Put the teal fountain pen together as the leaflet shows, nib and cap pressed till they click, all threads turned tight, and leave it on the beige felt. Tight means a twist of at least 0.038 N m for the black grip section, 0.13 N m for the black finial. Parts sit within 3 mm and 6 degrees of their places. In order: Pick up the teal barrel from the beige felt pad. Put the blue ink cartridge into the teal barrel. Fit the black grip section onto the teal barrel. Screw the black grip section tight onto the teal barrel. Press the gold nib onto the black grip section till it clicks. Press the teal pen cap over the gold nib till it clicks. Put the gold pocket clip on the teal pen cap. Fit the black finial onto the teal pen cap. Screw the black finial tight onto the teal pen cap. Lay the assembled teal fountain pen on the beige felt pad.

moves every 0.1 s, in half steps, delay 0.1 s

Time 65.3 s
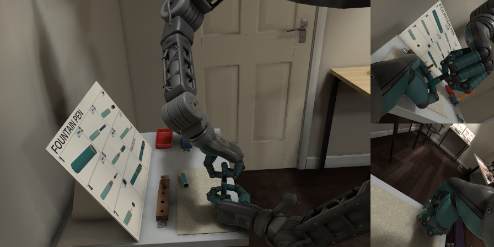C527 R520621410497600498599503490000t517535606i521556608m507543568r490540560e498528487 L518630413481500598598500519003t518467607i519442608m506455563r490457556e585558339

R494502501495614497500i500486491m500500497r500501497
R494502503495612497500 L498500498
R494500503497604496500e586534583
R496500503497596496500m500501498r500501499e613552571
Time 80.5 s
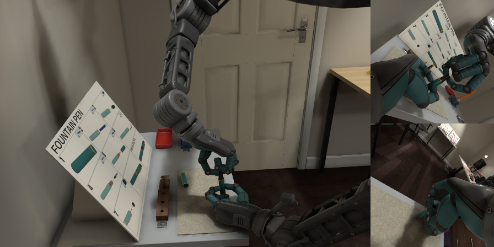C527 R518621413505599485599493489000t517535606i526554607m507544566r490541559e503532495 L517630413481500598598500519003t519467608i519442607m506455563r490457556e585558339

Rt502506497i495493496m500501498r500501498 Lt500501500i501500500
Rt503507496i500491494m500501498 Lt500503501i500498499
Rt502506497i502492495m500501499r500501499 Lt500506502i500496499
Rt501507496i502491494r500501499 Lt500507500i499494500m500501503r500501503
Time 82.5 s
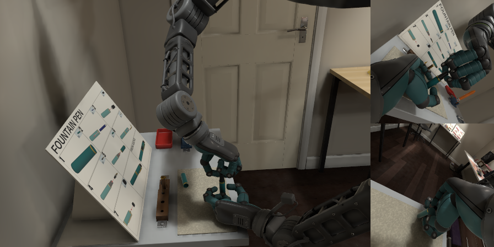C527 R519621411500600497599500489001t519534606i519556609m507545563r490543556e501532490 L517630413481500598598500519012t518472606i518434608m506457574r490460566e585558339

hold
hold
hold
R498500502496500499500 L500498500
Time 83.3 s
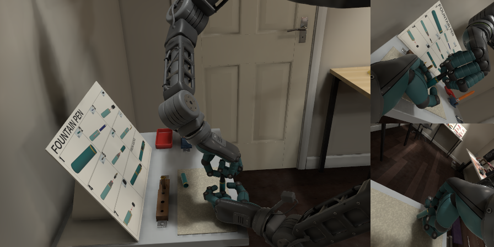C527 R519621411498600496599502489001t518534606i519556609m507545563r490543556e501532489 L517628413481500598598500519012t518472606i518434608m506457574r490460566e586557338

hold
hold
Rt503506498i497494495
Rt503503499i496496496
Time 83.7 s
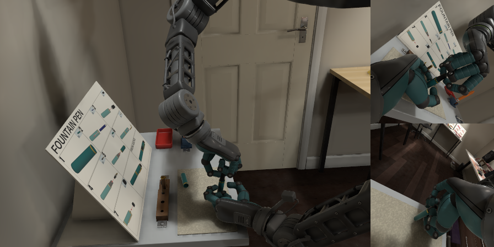C527 R519621411498600495599501489000t516535606i524554608m507545563r490543556e501532491 L518628413481500598598500519012t518472606i518434608m506457574r490460566e586557338

Rt502504498i497496498
Rt500504499i499498501
Rt499503502i499501503m500499512r500497511
hold
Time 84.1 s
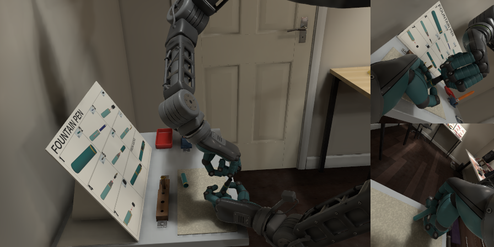C527 R519621411498600495599501489000t518539605i520550606m507545563r490543556e501532491 L518628413481500598598500519012t518472606i518434608m506457574r490460566e586557338

Rt500504501 L502500502
Rt501503498i501497499m500500502r500500502
Rm500500497r500500497
hold
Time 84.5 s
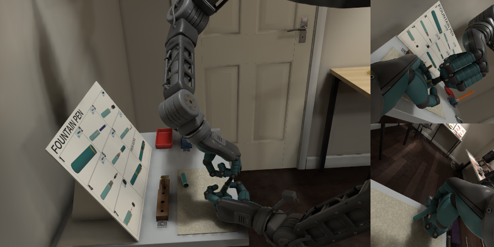C527 R519621411498600495599501489000t517540607i520551608m507543574r490540566e501532491 L518628413481500598598500519012t518472606i518434608m506457574r490460566e586557338

Rm500500497r500500497 Lt500495500i500505500
Rm500500497r500501498 L502500500
Ri500498499r500501498 L504500501i501505500
L506500501t500498500i501506500
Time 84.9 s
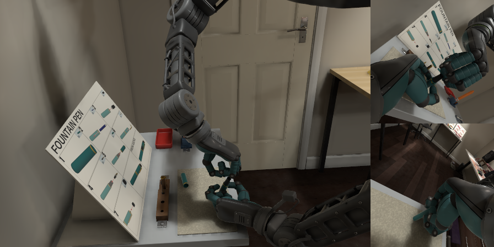C527 R519621411498600495599501489000t517540606i520551608m507544570r490541562e501532491 L518628413481500598598500519006t518468606i518438608m506457574r490460566e586557338

Rm500500499 L506500501
Rr500500499 Lt500498500i500506500
L500500500t500500499i500502498
Rt500502499i500499499 Lt501498498i501503497m500499498r500499498
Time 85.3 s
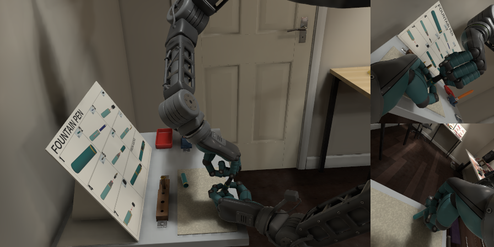C527 R519621411498600495599501489000t517540606i520551608m507544568r490541561e501532491 L519628413481500598598500519002t517467607i518443609m506457574r490460566e587557338

Lt501497497i501503497m500500497r500500497
Lt500497498i500502498m500500497r500500497
Lt499497499i500503499m500500497r500500497
Lm500500497r500500497
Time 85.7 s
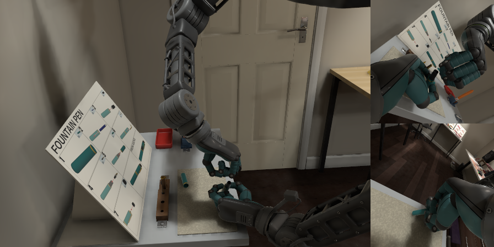C527 R519621411498600495599501489000t517540606i520551608m507544568r490541560e501532491 L519628413481500598598500519000t518465605i519444607m506457570r490460563e587557338

Lt500498500m500500497r500500497
R500498500t501501499i500499499 Lt500497499i500503499m500500497r500499497
R500490500t500497499i499504500m500500501r500500502 Li500503499m500500497
R500484498502498500500t500491500i498512501m500499503r500499504 Lt500497499m500499498r500499498
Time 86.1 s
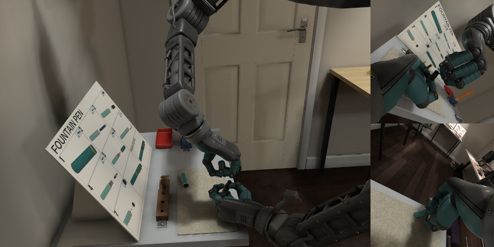C527 R519621411498600495599501489000t517539606i519551607m507544568r490541560e501532491 L519628413481500598598500519000t518464605i519446607m506456566r490459559e587557338

R503484491512494502500t500488501i498515501m500499504r500499505 Lt500497499i500503500m500499498r500499498
R505490483523488502500 Lt500497499i500503499
R506498475531486501500t500495500m499501503r500500502 Lt500497499r500499499
R508504474535484503500 Lt500497499i500503499m500500499r500499499
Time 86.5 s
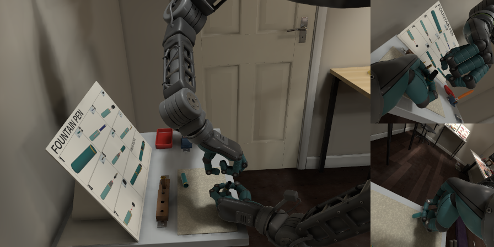C527 R520618409497600506600503495012t517528607i517566608m507543572r490540565e499531486 L519628413481500598598500519000t518462605i519449607m506455563r490458557e587557338

R510506474535482503500 Lt500497499
R510508476535482503500m500500501 Lt500497499
R509510478533484503500e532520412 Lt500496499i500503499
R506512485529486503500e542528431 Li501503499
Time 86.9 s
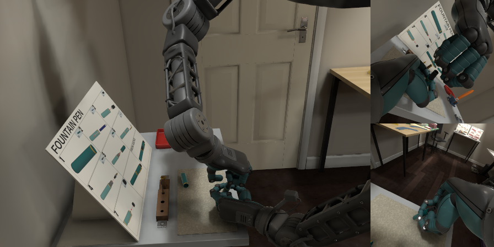C527 R521620405493595530600504509013t517527606i517567608m506543574r490540566e500532465 L519628413481500598598500519000t518461605i519450607m507455562r490457556e587557338

R505514495516492501500e532524462
R501514504e519516491 Lt500495498i501504498
R496514511e511512504
R496514511e509512507
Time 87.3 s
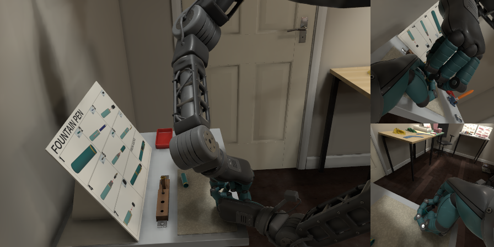C527 R522622405491592539599504514013t517527606i517567608m506543574r490540566e506536456 L519628413481500598598500519000t518461606i520450607m506455562r490457556e587557338

Re505508503
hold
R500500500
hold
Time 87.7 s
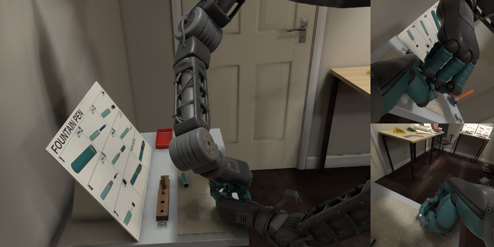C527 R521624406491592539599504514013t517527606i517567608m506543574r490540566e507538457 L519628413481500598598500519000t518461606i520450607m506455562r490457556e587557338

R502500500
R506502497
R508504497t500505500i500494499e512510498
R506502497e510510498
Ri501495500e504506499
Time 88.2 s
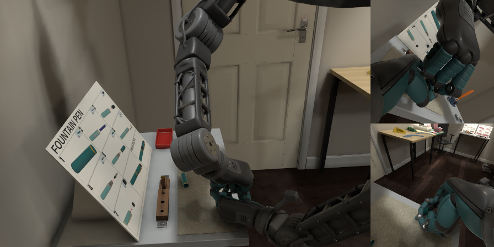C527 R522624405491592539599504514012t517528606i517566608m506543574r490540566e508538457 L519628413481500598598500519000t518461606i520450607m506455562r490457556e587557338

Ri501495500
Rt500501500i500495500
Rt500502500i500495500
Rt500503500i500495500
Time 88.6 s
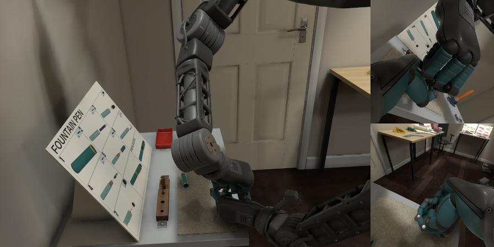C527 R522624405491592539599504514005t517532606i518560608m506543574r490540566e509539457 L519628413481500598598500519000t518461606i520450607m506455562r490457556e587557338

Rt501504500i501495500
Rt500500499i500499499
Rt501502498i501497497m500500499r500500499
Rt501505497i501494496m500500497r500500497 Lt500495498
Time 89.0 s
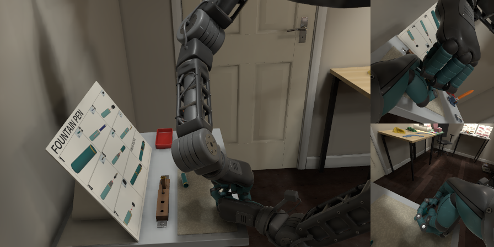C527 R523624405491592539599504514001t517534607i519556609m506543574r490540566e509539457 L519628413481500598598500519000t518461606i520450607m506455562r490457556e587557338

Rt501507497
Rt500507497i501493497m500500497r500500497
Rm500500497r500500497
Rm500500497
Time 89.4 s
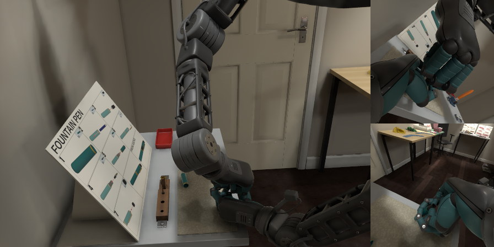C527 R522624405491592539599504514000t518534606i519555608m506543571r490540563e509539457 L519628413481500598598500519000t518461606i520450607m506455562r490457556e587557338

Rm500500497r500500497 Lt500494497
hold
Rt501507496m500500497r500501497 Lt500495497
Lt501500499i500498499m500500502r500501502
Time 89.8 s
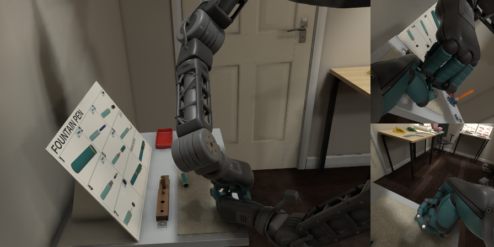C527 R522624405491592539599504514000t517534606i519555608m506543568r490540559e509539457 L519628413481500598598500519000t517461606i520450607m506455562r490457556e587557338

Rm500500497r500501498 Lt500507501i499489500m500501504r500501505
Lt499512501i498483501m500501510r500502509
Lt499512501i497485501m500501507r500502508
Rm500501499r500501499 Li498492500m500500505r500501505
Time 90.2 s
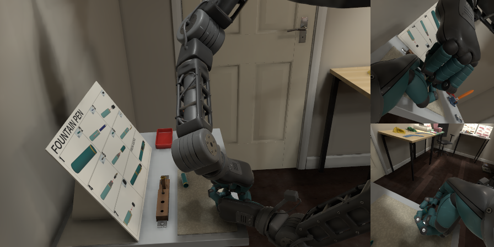C527 R523624405491592539599504514000t518534606i519555608m506543564r490541557e509539457 L519628413481500598598500519004t518467607i519440607m507456567r490459561e587557338

Lt500503500i499498500m500500504
Lm500500504
Lt500500499m499500504
Lm499500503
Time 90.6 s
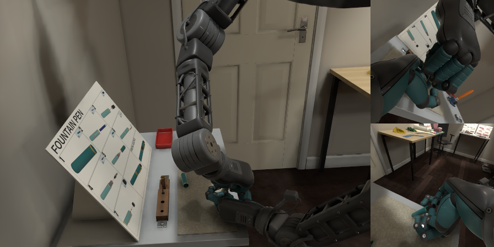C527 R523624405491592539599504514001t518534606i519555608m506544563r490542556e509539457 L519628413481500598598500519015t517474607i517432608m507457573r490460566e587557338

hold
hold
R497496505492510501500e499508535
R495494509482522503500e501516569
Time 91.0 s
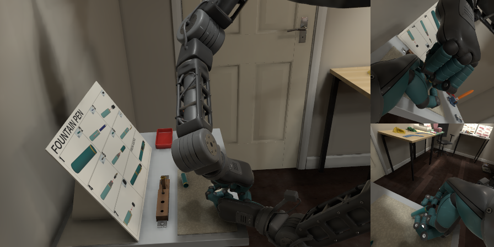C527 R523624405491592539599504514001t518534606i519555608m506544563r490542556e509539457 L519628413481500598598500519014t517474606i517432608m506457576r490460566e587557338

R492494515478528503500e501514583 Lm501499500
R492494513476528502500 Lm501500499
R492494511476528500500 L498500500m500500498
R492494511478528500500 L496500503
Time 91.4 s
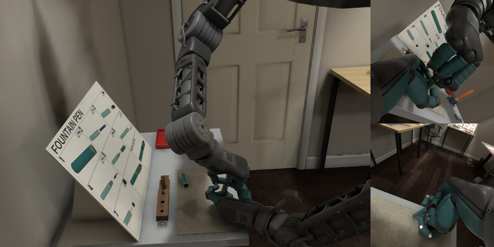C527 R522623407495596527600506495001t518534606i519555608m506544563r490542556e509542472 L519628413481500598598500519015t517474606i517432608m506456576r490460566e587557338

R492494513480528499500 L497500505
R494496513479528497500 L497500505
R494498513479530495500 L496500503
R492498513479530495500 L494500503
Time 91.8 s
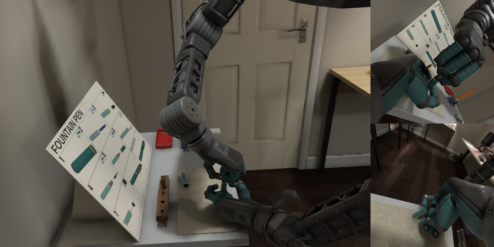C527 R520622409500599512597503474001t518534606i519555608m506544563r490542556e511542487 L518628414481500598598500519014t517474606i517432608m506457574r490460566e586557338

R492500513479530495500 L496500503
R492500513481530495500 L497500505
R492502515483528493500 L497500505
R494502513483526493500 L494500503
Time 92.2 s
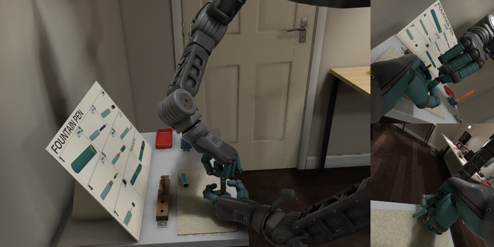C527 R519622411504600497588495454001t518534606i519555608m506544563r490542556e517543500 L517628414481500598598500519014t517474606i517432608m506457574r490460566e586557339

R495502509489518496500
hold
hold
hold
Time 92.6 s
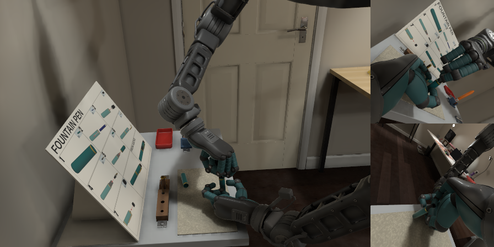C527 R518622413507599488581488443000t518534606i519555608m506544563r490542556e521543506 L517628415481500598598500519014t517474606i517432608m506457574r490460566e585558339

hold
Rt499506497i501493496m500501499r500501500
L503500504
L507500507
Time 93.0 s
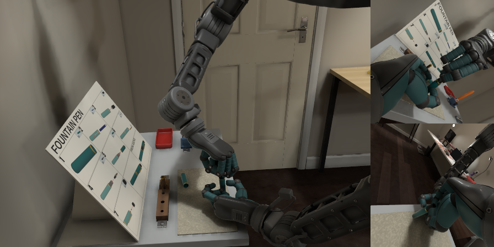C527 R518622412507599488582488443001t518534606i519555608m506545563r490543556e521543506 L517628415481500598598500519014t517474606i517432608m506457574r490460566e585558339

L508500509t500495501i500505500
L505500505
Li501505500
Li501506500
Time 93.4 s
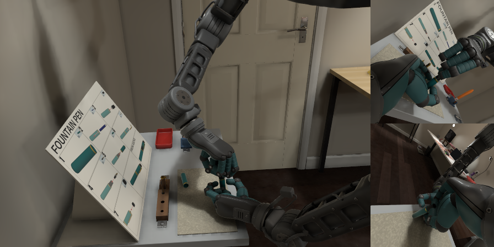C527 R518622412507599489582488443001t517534606i519555608m506545562r490543556e521543506 L518628416481500598598500519009t517471607i517436608m506457574r490460566e586558340

Lt501499499
Lt500498499i500506499
Lt500497499i500500499
Lt500496500
Lt500500499i500503499
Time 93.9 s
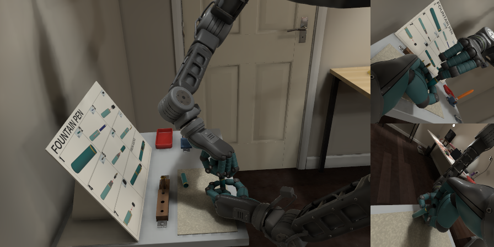C527 R518622412507599489582488443001t517534606i519555608m506545562r490543556e521543506 L518628416481500598598500519004t518468606i518440608m506457574r490460566e586558340

Lt500499499i501507498m500500498r500500498
Lt500497498i501508497m500500497r500500497
Lm500500497r500500497
Lt500495498m500500497r500500497
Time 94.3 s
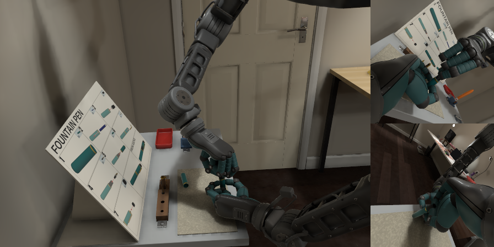C527 R518622412507599489582488443001t517534606i519556608m506545562r490543556e521543506 L518628416481500598598500519003t517467606i518442608m506457572r490460564e586558340

Lm500500497r500500497
Lm500500497r500500497
Lt501496498m500500497r500500497
hold
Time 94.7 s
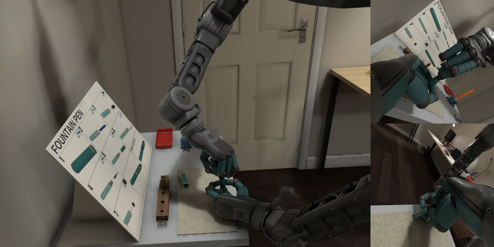C527 R518622412507599489582488443001t517534606i519556608m506545562r490543556e521543506 L518628416481500598598500519002t517466606i518442608m506457569r490460560e586558340

Rt501503499i501496498 Lm500500497r500499497
Rt499500500i500499500
Rt500498500i500502500
Rt500495501i500504500 Lm500499498r500499499
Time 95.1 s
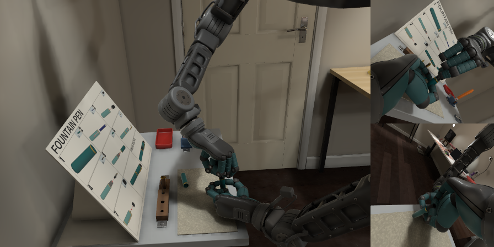C527 R518622412507599489582488443001t517534606i519556608m506545562r490543556e521543506 L518628416481500598598500519002t518466606i518442608m506457566r490459557e586558340

Rt500490501i499511500m500499503r500499502
Rt500494500m500499506r500498506
Rt501498499r500497507
Ri500501499m500500506r500498506
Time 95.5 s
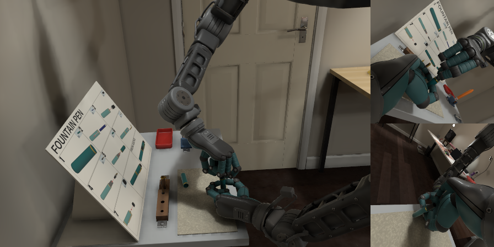C527 R518622412507599489582488443014t516526607i518565608m506544565r490542558e521543506 L518628416481500598598500519003t518466606i518442608m506456563r490458556e586557340

Rm500500506r500499504
Rm500499505
Rr500500502
Rm500500501 L502502502
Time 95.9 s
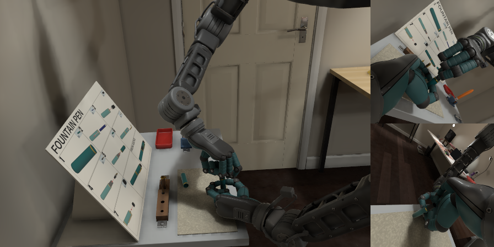C527 R518622412507599488582488443013t517527606i518566607m506544573r490540565e521543506 L518628416481500598598500519003t518466606i518442608m506456563r490458556e586557340

R502500500502498502500 L507504503
R503498504505494505500 L509502503
R505496503509492507500 L508502501
R507498505511490506500
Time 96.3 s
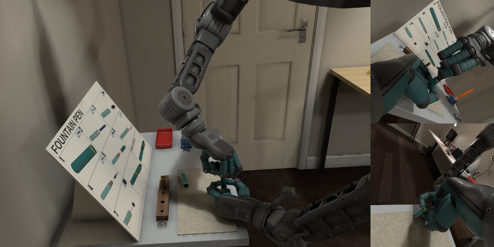C527 R518622413505599490583490445013t517527606i518566607m506544574r490540566e521543505 L519628417481500598598500519003t518466606i518442608m506456563r490458556e586557341

R509498503511490506500
R509498505511490506500
R505496505509492505500
R500498502
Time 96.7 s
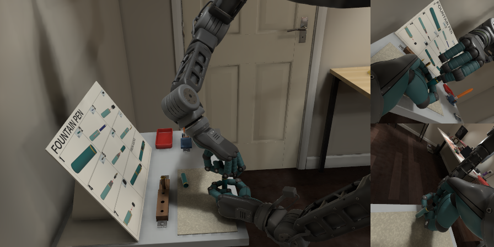C527 R519621414502600497586497450013t517527606i518566607m506544574r490540566e519542504 L519629417481500598598500519003t518466606i518442608m506456563r490458556e586557341

hold
hold
R502500500
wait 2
R504500499
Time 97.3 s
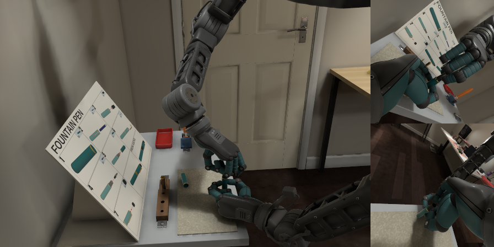C527 R520621414500600500588500452013t517527606i518566607m506544574r490540566e518542503 L519629417481500598598500519003t518466606i518442608m506456563r490458556e586557340

R506502499t500505500i500495500
R506502499
hold
Rt500502500i501495500
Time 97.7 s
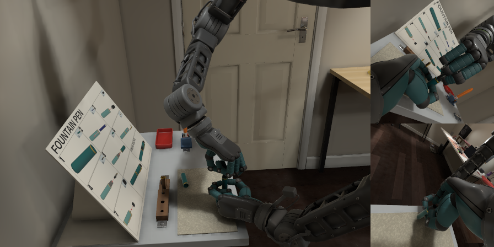C527 R521621414500600500588500452007t517531606i518562608m506544574r490540566e518542503 L519629417481500598598500519003t518466606i518442608m506456563r490458556e586557340

hold
Rt500502500i500495500
Rt500503500i500495500
Rt500503500i500495500
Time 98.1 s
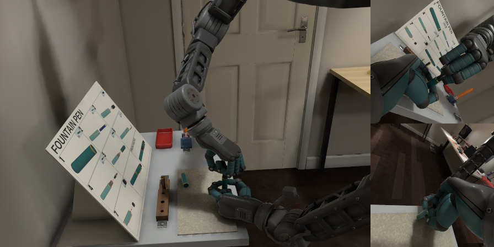C527 R521621414500600500588500452003t517533606i519558608m506544574r490540566e518542503 L519629417481500598598500519003t518466606i518442608m506456563r490458556e586557340

Rt500500499i500499499
Rt501504497i501496497m500500498r500500498
R500500500t501507496i501493495m500500497r500500497
Rt501508496i502492495m500500497r500500497
Rt501509496i502491495m500500497r500500497
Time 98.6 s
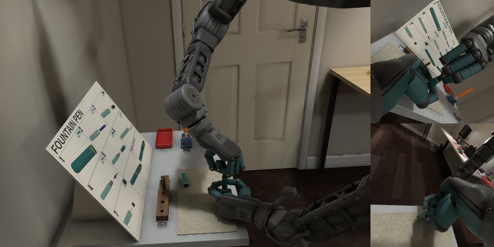C527 R521621414500600500588500452001t518534606i519556608m506544572r490540564e518542503 L519629417481500598598500519003t518466606i518442608m506456563r490458556e586557340

Rt500506498i501493497m500500497r500500497
Rt500503499i500495498m500500497r500500497
Rm500500497r500500497
Rm500500497r500501497
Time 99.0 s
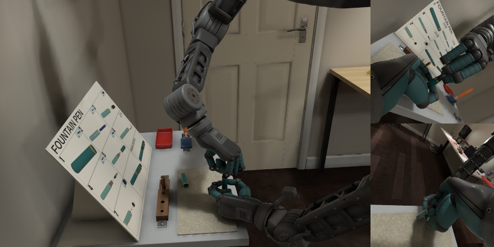C527 R521621414500600500588500452001t518534606i518556608m506544568r490540560e518542503 L519629417481500598598500519003t518466606i518442608m506456563r490458556e586557340

Rm500500497 Lt499495498i501508496m500499500r500499500
Lt500493497i502510495
R500500500500504500500m500501498r500501499
R500500500500528500500 Lt500492496
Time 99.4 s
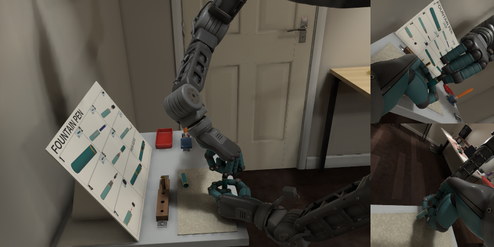C527 R521621414500600500588500452001t518534606i518556608m507544565r490541558e518542503 L519629417481500598598500519003t518466606i518442608m506455563r490457556e586557340

R498500502500552500500
R499500504500564500500
R498500502500564500500t501504498i501495497r500501499
R498500500500542500500t501505498i501494497
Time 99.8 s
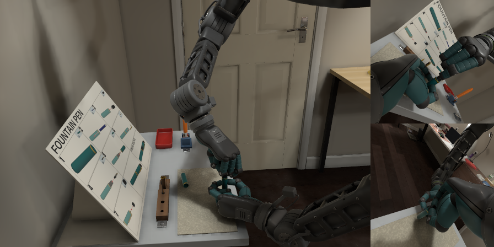C527 R520621414501600500569500428001t517534606i519556608m506545564r490542557e524543510 L519629417481500598598500519002t518466606i518442608m506455563r490457556e586557340

Rm500500499
Rt501504498i501495497
hold
R500500500500504500500
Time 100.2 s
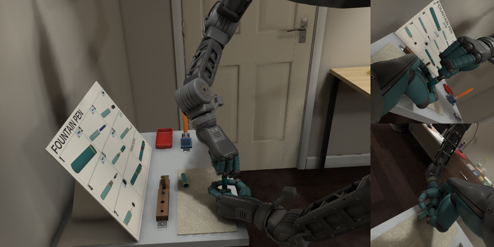C527 R520621414501600500554500416001t517534606i519556608m507545563r490543556e528543513 L519629417481500598598500519002t518466605i518442609m506455563r490457556e586557340

R500500500500522500500m500500501
R498500502500544500500
R501500504500556500500
R500500502500554500500
